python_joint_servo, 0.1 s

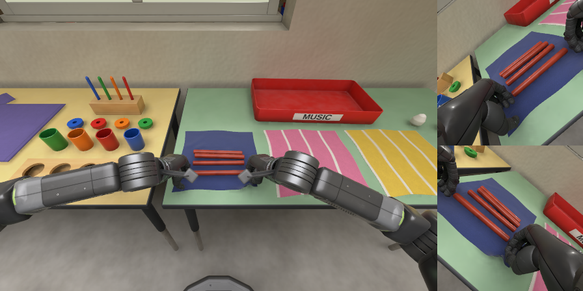R joints 52 42 -58 126 33 -83 59, 446 -107 14, -1 10 -100, 98 19 1, 0, tips 17 48 119, 20 57 124, 4 58 123, -12 59 121, -28 61 109. L joints 70 48 -79 127 37 -75 72, 445 111 15, -1 -10 -99, -99 17 0, 24, tips 15 -26 124, 21 -66 125, 4 -65 125, -13 -68 121, -28 -69 109. Torso joints 206. Base. Head 0 40. Camera 141 0 511, 68 0 -74, 0 -100 0
right.servo_j([0.910, 0.732, -1.008, 2.202, 0.579, -1.443, 1.032])
right.gripper.move(0.000)
right.move_thumb(0.017, 0.048, 0.119)
right.move_index(0.020, 0.057, 0.124)
right.move_middle(0.004, 0.058, 0.123)
right.move_ring(-0.012, 0.059, 0.121)
right.move_little(-0.028, 0.061, 0.109)
left.servo_j([1.225, 0.833, -1.372, 2.211, 0.647, -1.304, 1.265])
left.gripper.move(0.024)
left.move_thumb(0.015, -0.026, 0.124)
left.move_index(0.021, -0.066, 0.125)
left.move_middle(0.004, -0.065, 0.125)
left.move_ring(-0.013, -0.068, 0.121)
left.move_little(-0.028, -0.069, 0.109)
torso.move(0.206)
base.move(0.000, 0.000, 0.000)
head.move(0.001, 0.698)

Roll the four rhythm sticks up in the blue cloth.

right.servo_j([0.909, 0.732, -1.008, 2.202, 0.579, -1.443, 1.032])
right.move_thumb(0.016, 0.045, 0.121)
right.move_index(0.021, 0.054, 0.123)
right.move_middle(0.004, 0.058, 0.124)
right.move_ring(-0.012, 0.056, 0.121)
right.move_little(-0.028, 0.059, 0.109)
left.servo_j([1.223, 0.833, -1.373, 2.209, 0.647, -1.301, 1.264])
left.gripper.move(0.027)
left.move_middle(0.004, -0.069, 0.126)
left.move_ring(-0.013, -0.067, 0.121)
